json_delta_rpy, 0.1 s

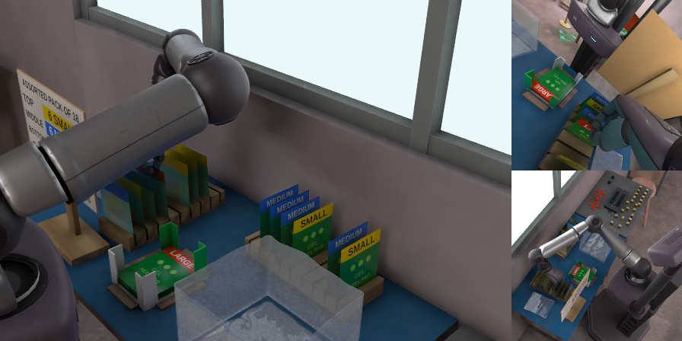R 394 316 136, 4 1 -100, -95 -30 -4, 0, tips 15 39 124, 17 54 124, 6 44 67, -10 40 60, -21 40 54. Base. Camera 51 -711 707, 43 77 -48, 87 -49 1

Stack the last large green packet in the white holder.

{"arm": {"position": {"x": 0.3, "y": -3.1, "z": 16.9}, "rotation": {"roll": -0.1, "pitch": 0.1, "yaw": -0.5}, "middle": {"middle_x": 0.2, "middle_y": 0.0, "middle_z": -1.7}, "little": {"little_x": -0.3, "little_y": 0.8, "little_z": -1.3}}}
